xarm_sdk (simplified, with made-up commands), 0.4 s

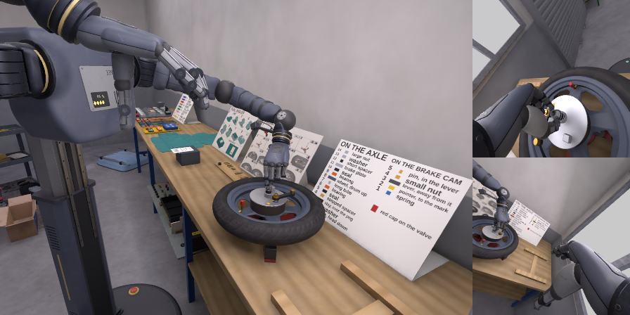R 469 -239 459, 21 15 -97, 79 56 26, 96, tips 15 -11 124, 21 103 125, 4 105 126, -13 105 122, -28 103 103. L 561 190 163, -1 -3 -100, 3 100 -3, 11, tips 15 -28 124, 16 -66 126, 6 -43 73, -10 -41 65, -22 -40 59. Base. Camera 694 -568 523, -29 89 -34, 95 32 2
right.set_servo_cartesian([469.4, -239.4, 459.5, 165.1, 0.1, 125.0])
right.set_gripper_position(850)
right.move_thumb(15.2, -10.6, 123.6)
right.move_index(20.9, 103.0, 125.1)
right.move_middle(3.7, 104.8, 125.6)
right.move_ring(-12.8, 105.0, 121.7)
right.move_little(-27.6, 103.1, 102.9)
left.set_servo_cartesian([561.4, 190.3, 162.6, -178.2, -0.4, 178.2])
left.set_gripper_position(99)
left.move_thumb(14.8, -28.2, 124.0)
left.move_index(15.5, -65.9, 125.8)
left.move_middle(5.9, -42.9, 72.7)
left.move_ring(-10.0, -40.6, 64.8)
left.move_little(-21.9, -39.7, 59.1)
base.move(0.0, 0.0, 0.0)

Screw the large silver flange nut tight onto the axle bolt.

right.set_servo_cartesian([469.7, -240.8, 459.1, 165.1, 0.1, 125.0])
right.move_thumb(15.2, -10.9, 123.2)
right.move_index(20.9, 104.5, 125.0)
right.move_middle(4.5, 104.8, 125.6)
right.move_ring(-12.8, 105.8, 121.7)
right.move_little(-27.4, 102.8, 103.1)
left.set_servo_cartesian([561.0, 189.3, 163.1, -177.8, -0.1, 213.3])
left.set_gripper_position(104)
left.move_index(15.9, -65.8, 125.7)
left.move_middle(6.1, -43.0, 74.0)
left.move_ring(-10.0, -40.8, 66.2)
left.move_little(-20.9, -38.7, 59.2)
base.move(0.0, 0.1, 0.0)
